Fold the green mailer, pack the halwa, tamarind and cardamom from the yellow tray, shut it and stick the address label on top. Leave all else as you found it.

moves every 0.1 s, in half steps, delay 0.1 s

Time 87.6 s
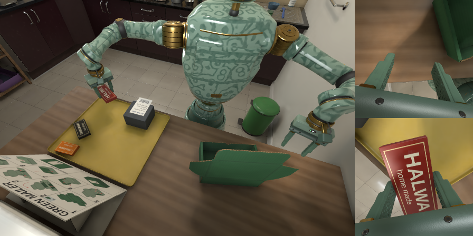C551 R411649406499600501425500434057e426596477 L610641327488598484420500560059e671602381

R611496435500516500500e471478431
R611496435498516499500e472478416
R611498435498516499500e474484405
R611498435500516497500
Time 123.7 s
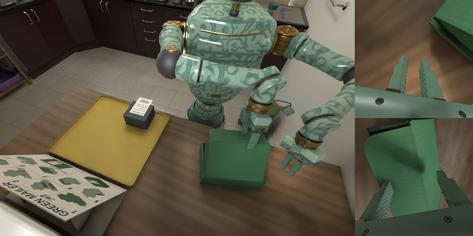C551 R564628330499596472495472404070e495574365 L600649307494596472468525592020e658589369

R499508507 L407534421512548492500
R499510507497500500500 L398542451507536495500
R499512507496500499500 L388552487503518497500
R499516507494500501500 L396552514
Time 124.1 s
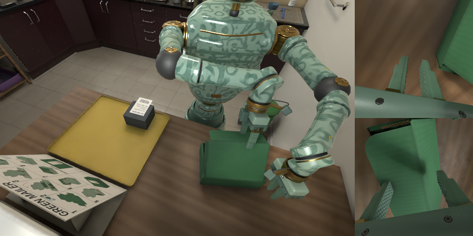C551 R565630331499595470495470405070e494575365 L581656291493599486503515599020e628594358

R501522508492500501500 L417546531497500497500
R501538506490500500500 L448532530
R501552498487500500500 L475516518499500502500
R499562492489500501500 L491504508500500510500
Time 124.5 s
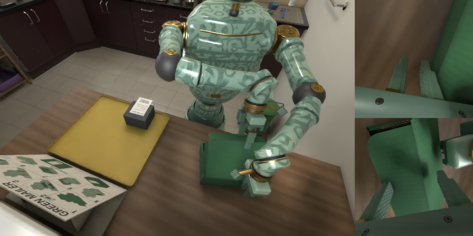C551 R565635332498594465495465407070e494577364 L564665296494599485506515599020e615599357

R500566490492498501500 L496500502501500518500
R499560494503500500500 L497500500502502522500
R499552504518500499500 L498498499502502522500
R499538507534500499500 L505492497501502518500e530502501
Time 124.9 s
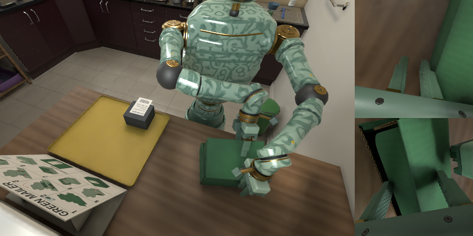C551 R565648331498592461495461408071e494585364 L562666297484598486505515599019e619601358

R499526507542500498500 L513486493502502514500
R499516507540500498500 L531470487504500508500
R501516511534500499500 L553454481506500499500
R501512511526500500500 L570442489506500492500
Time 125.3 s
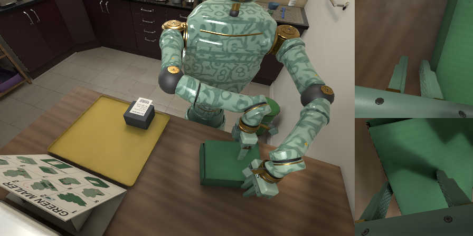C551 R564654332500599485495485401070e496590364 L565663295474596488504514599020e625601358

R501510511521500499500 L577442506504500488500
R501508508517500498500 L572448519503500487500
R502508507514500498500 L564456526503500487500
R501508506510500500500 L554462528504500488500
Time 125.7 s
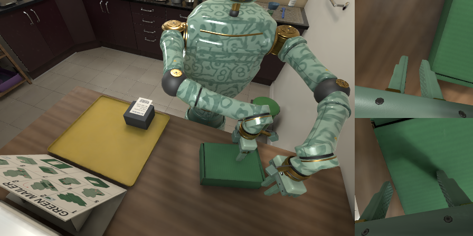C551 R565656334500600500494500400071e498593364 L580651295480598490505511599020e634594359

R500510503507500501500 L545466531503500490500
R500508503 L530476524502500491500
R500504503 L513488513
hold
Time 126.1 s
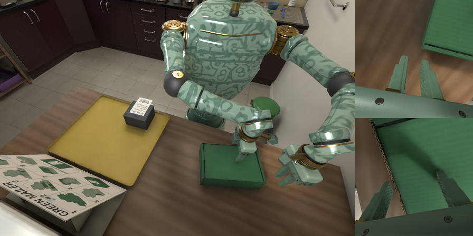C551 R565657334500600505494505400071e500594364 L589644300487599491505509599020e642590361

hold
R497498503 L500500500
R488470506
R477438507
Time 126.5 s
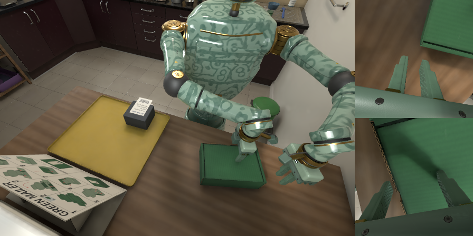C551 R565657334500600504494504400071e499594364 L590644301488599492506508599020e642589361

R457426509 L500498500500502500500
R446436513 L500498497
R460460509
hold
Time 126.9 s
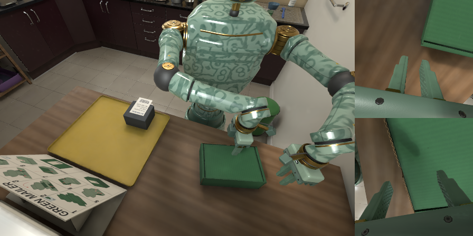C551 R557645336501600505494505400070e490586364 L590644300488599492506508599020e642589361

R499496502
hold
hold
hold
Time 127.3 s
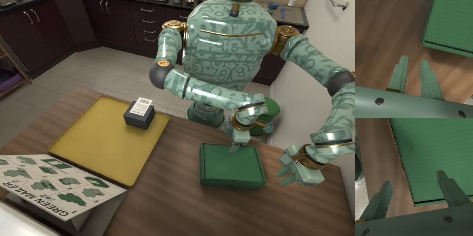C551 R555643336500600505494505400070e488584364 L590644300488599493506508599020e642589361

B499502498
B497509492
B495520483
B492530475
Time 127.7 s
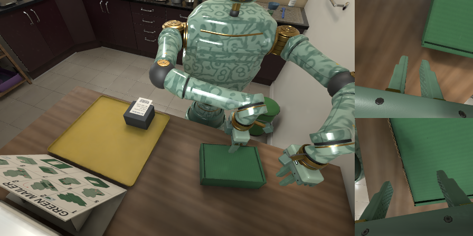C551 R555643336501600505493505400070e489584365 L589644300488599493507508599020e642589360

B490538468
B488543463
B487547460
B487548459
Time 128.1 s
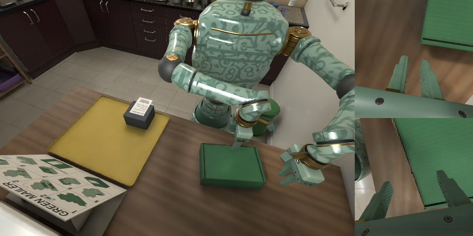C551 R559643340501600505485505401070e496584374 L591644300487599494516508598020e648589356

B488547461
B489542465
B491536470
B493527477
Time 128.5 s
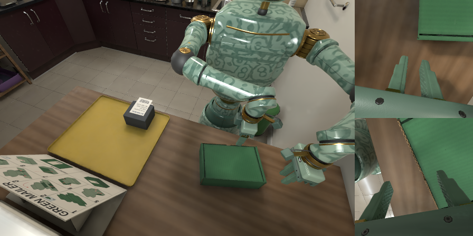C551 R566643344501600505474505404070e506584385 L593644301487599495527508596020e656589350

B495517485
hold
hold
hold
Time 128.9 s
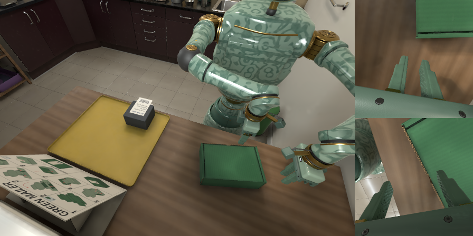C551 R568643345502600505469505405070e511584389 L593644301486599496531508595020e658589347

hold
hold
hold
hold
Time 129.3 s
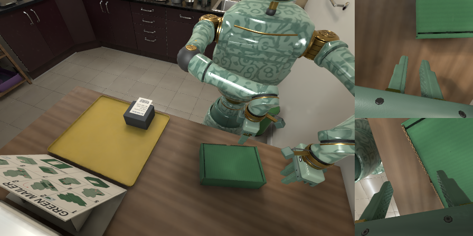C551 R568643345502600505469505405070e511584389 L593644301486599496531508595020e658589347

R451496481494498501460 L497498500500494500480
R402492462488494503460 L496498499500488500500
R375490454486492504461 L491498498500486500500
R377492455486492504500 L491500498500486500500
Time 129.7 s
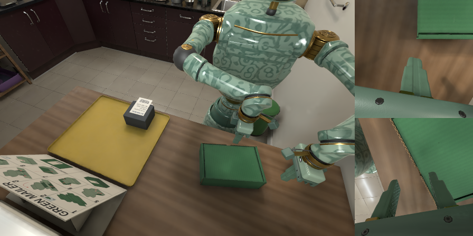C551 R558642341501600501471501404032e505585391 L593644301487599495527508596000e658589347

R378492454486492504500 L494500498500486500500
R378490454485494503500 L494498498500486500500
R375490461483494505500 L494498498500486500500
R375494474482494506500 L494498498500486500500
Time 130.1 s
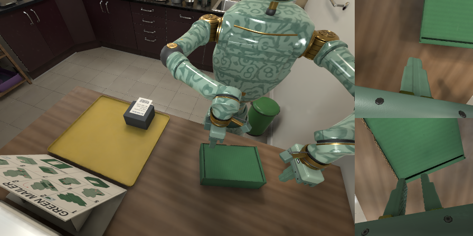C551 R533641331499600491477491403023e494587398 L591644300487599494517508598000e656589347

R376498501481496505500 L496498499500486500500
R381500530478498505500 L496498499500488500500
R396504565475500506500 L496498502
R416508589475500506500 L496498502499496502500
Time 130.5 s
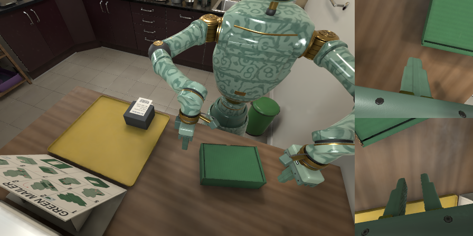C551 R506641331496597478480477405023e479591410 L590644300488599493508508599000e655588347

R433512605477502507500
R444512611479504507500
R450512616481504505500
R449514618479504504500
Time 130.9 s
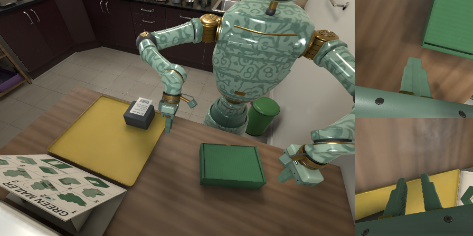C551 R491642351490591461480460411023e463594438 L589644300488599492506508599000e655588347

R449514618479504504500
R450512616479504504500
R451512615479504504500
R449514615479506504500
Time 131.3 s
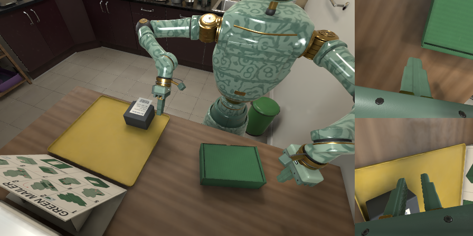C551 R479645375485584447480445419023e460591471 L589644300488599492506508599000e655588347

R449512615479506504500e553448645
R449512615479504504500e568452636
R448512612479504504500e576456623
R451512606480504502500e578466601
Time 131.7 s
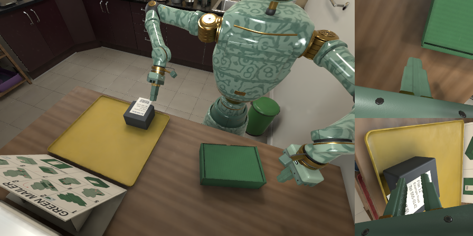C551 R468648399480574436479433429023e470581502 L589644300488599492506508599000e655588347

R471506569488502503500
R490502525
R499500502500500500500
hold
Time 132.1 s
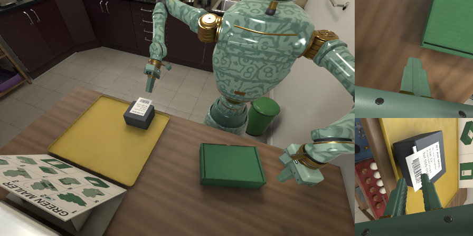C551 R462649414478567429480426436023e481576516 L589644300488599492506509599000e655588347

hold
L502498501
hold
hold
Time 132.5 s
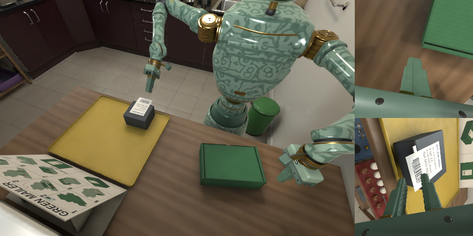C551 R461650414478567430480426436023e481576516 L589644300488599492506509599000e655588347

L503498500
hold
hold
hold
R482524475
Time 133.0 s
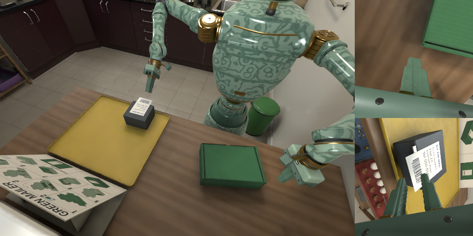C551 R461650414478567430480426436023e481576516 L590644300488599492506509599000e655588347

R467548455
R469546455
R484524472
R497500488
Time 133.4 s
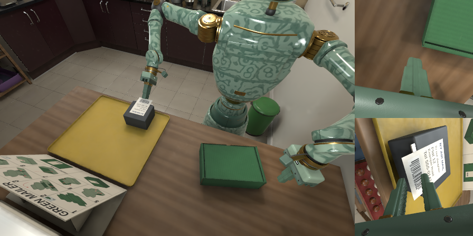C551 R456657407478567430480426436023e474582509 L590644299488599492506509599000e655588347

R501482496
R500476500
R500476500
R500484500
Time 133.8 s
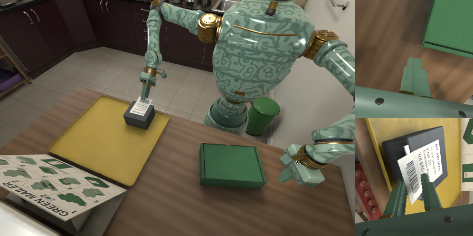C551 R456655406478567430480426436023e473582508 L590644300488599492506509599000e655588347

R500492500
hold
hold
R500500500500498500477
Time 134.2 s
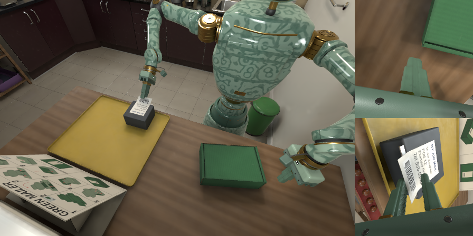C551 R456653405478567430480426436023e474580508 L590644300488599492506509599000e655588347

hold
R500500500500500500500
hold
hold
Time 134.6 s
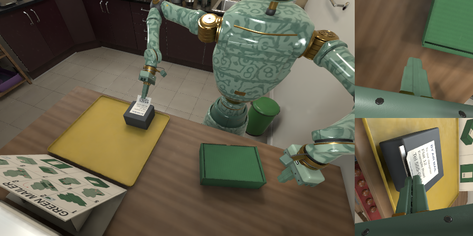C551 R456653405478567429480426436000e474580508 L590644300488599492506509599000e655588347

hold
R500496500
R497484497506500499500
R495468493511500499500e494470488
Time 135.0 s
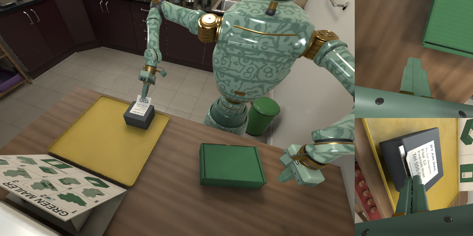C551 R456652405478568430480426435000e474580508 L590644300488599492506509599000e655588347

R496460489514500496500e494472485
R497458488514500496500e494474485
R496454486515500497500e494478482
R495450483517500495500e491486480
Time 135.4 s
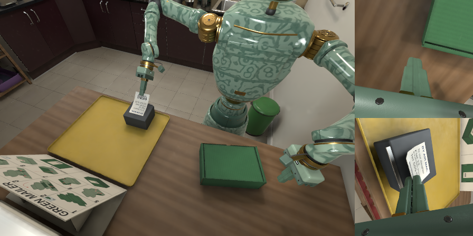C551 R455644403480575436478433429000e473574505 L590644300488599492506509599000e655588347

R499446476518500494500
R505448465518498494500
R529462439515496497500
R553478409511496499500
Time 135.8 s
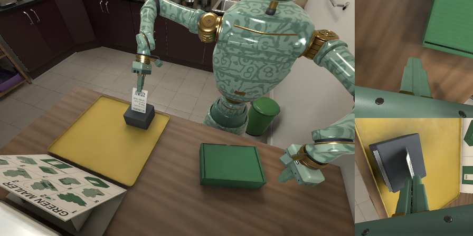C551 R455634398483582445476442422000e469573499 L590644300488599492506509599000e655588347

R565490393508496499500
R566496392506496499500 L500500500
R568496393506496499500
R571496393506496499500e498570352
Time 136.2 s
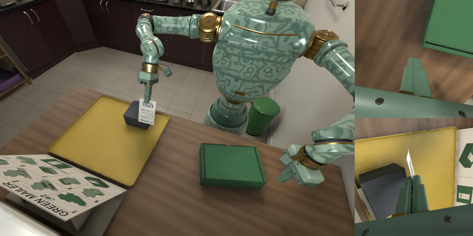C551 R469632375487586451478449417000e460589476 L590644300488599492506509599000e655588347

R569494391506496499500
R569494391504496501500
R571496393504496501500
R571496395506494499500
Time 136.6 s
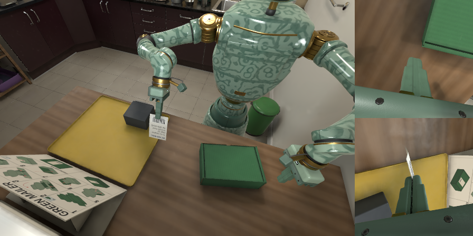C551 R484631352490589455480454414000e462601446 L590644300488599492506509599000e655588347

R576496399503494500500
R585498404500494500500
R596502418494494501500
R607504434489492501500
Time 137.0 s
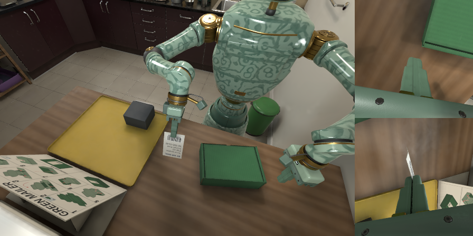C551 R501631331492590457483456412000e473603420 L590644300488599492506509599000e655588347

R618504456480492502500
R624506476476492504500
R629510493472490503500
R628510503470490502500
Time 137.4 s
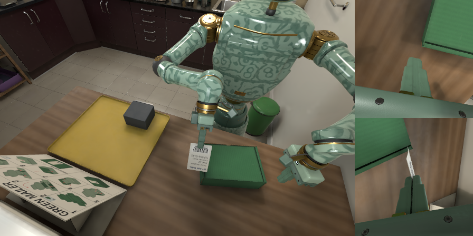C551 R525632323493583445489445417000e484606408 L590644300488599492506509599000e655588347

R629510509470490502500
R621508510472490503500
R578506509482492501500
R529502505
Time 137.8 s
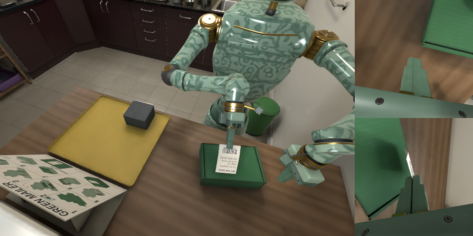C551 R551634324495571429496429429000e494613403 L590644300488599492506508599000e655588347

hold
R497500500500500500500
R500502500
R500516503497500500500
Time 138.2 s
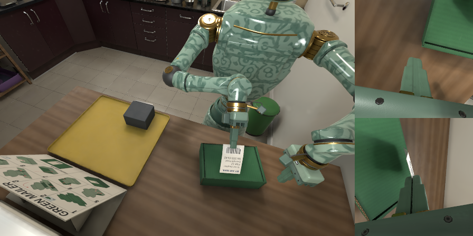C551 R552634324496570428496428430000e495614402 L590644300488599492506509599000e655588347

R499528507494500501500 L497500503
R500532510494500501500 L482502509503500500500
R501526511 L465504515504502501500
R500518513 L454506519505502504500
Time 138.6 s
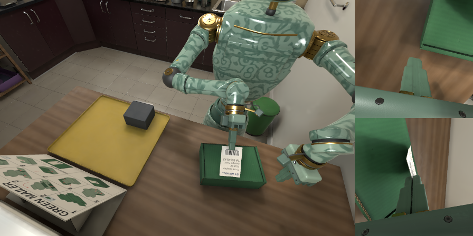C551 R552640325496568426496426433000e495618404 L587645301488599494506507600000e654588347

R500514513 L448508523505500504500
R502516514 L442510525506500505500
R500520516 L436512526505502507500
R500522516 L433514526505500507500
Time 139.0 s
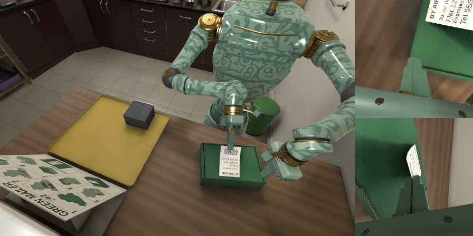C551 R552643328496568426496426433000e494620406 L576647305484599498507503600000e646590347

R502522514 L432514525505500507500
R503526512 L432518525505500507500
R501530511 L432524525505500507500
R501534508 L434528524505500507500
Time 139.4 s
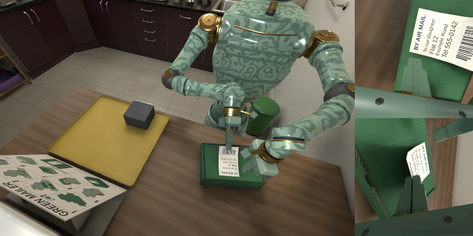C551 R552649330496568426496426433000e494623409 L562650310480598502507500600000e635593349

R499532507 L440530521503502505500
R501520506 L462536513502500504500
L485536506
L500524500
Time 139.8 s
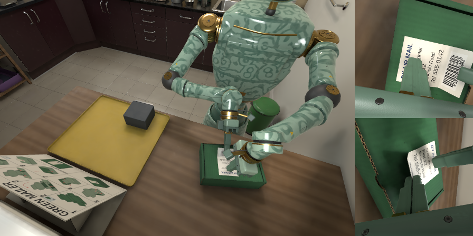C551 R552654331495567426496426433000e493626411 L551657314477597504507497600000e623597353

L502510501e503498500
L502500517
L502494532
L504500539
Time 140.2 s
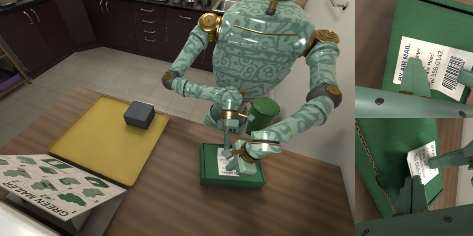C551 R552654331495567426495426433000e493626411 L551658316477597504507498600000e624597353

L505510532
L503512518
hold
hold
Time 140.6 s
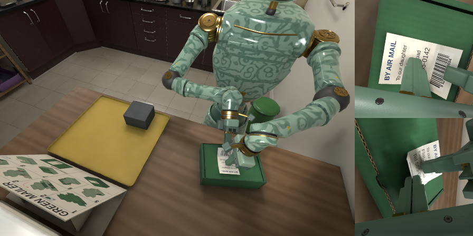C551 R552654332495567426496426433000e493626411 L552658320477597503507499600000e629597351

L501510506
R500502500500500500520
hold
hold
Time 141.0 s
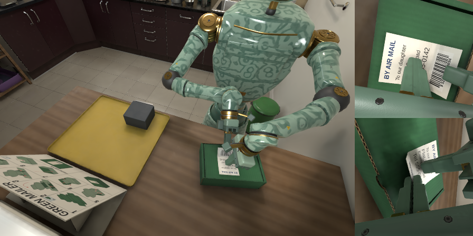C551 R552654332495567426495426433017e493626411 L552658321477597503507498600000e629597351

hold
R501492506 L501508506
R502464532 L501504506
R500434564 L502498504
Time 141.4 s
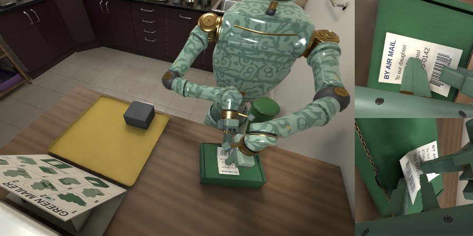C551 R552653332495567426495426433020e493626411 L552658321477597504507498600000e629597351

R480426573507504498500 L503490512
R454436563513508493500e456464516 L503482525
R424456550522512489500 L502482535
R401474541527516486500 L502490542
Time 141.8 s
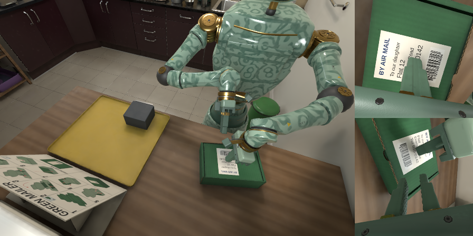C551 R546640346496571430491430429020e487622414 L552656325477597504507498600000e631596350

R399482530527518486500 L503498538
R413486520526516487500 L502504532
R433486507520512491500 L503510518
R450488498516510493500 L502514507
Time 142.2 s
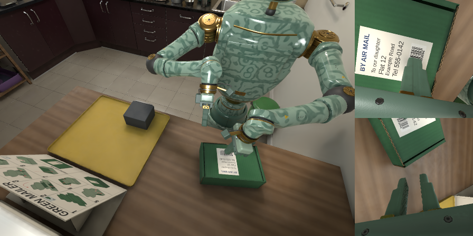C551 R527636351497583445476446420020e475613423 L553656332477597504507498600000e635596349

R458490495515510494500 L500516503
R462490493514508496500 L499514502
R477492497 L499510502
R486496499504504498500 L500500503
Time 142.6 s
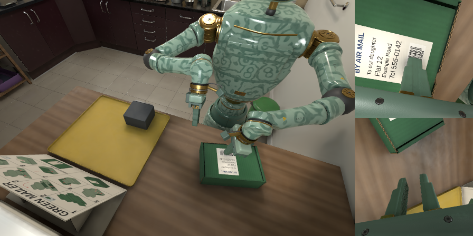C551 R519634350497588453469455416020e472608425 L553659332477597504507498600000e635597349

R468492495511510496500 L500466503
R448482494519516492500 L500430503
R460482499515512494500 L499438502
R484492500507506498500 L500474503
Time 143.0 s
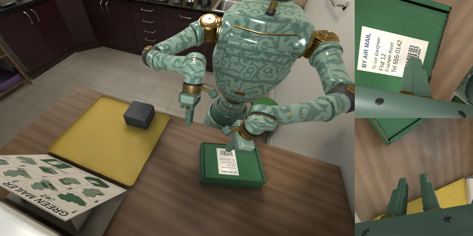C551 R511632349498592462461464415020e471605425 L553650332477597504507498600000e635594349

hold
hold
L500500500
hold
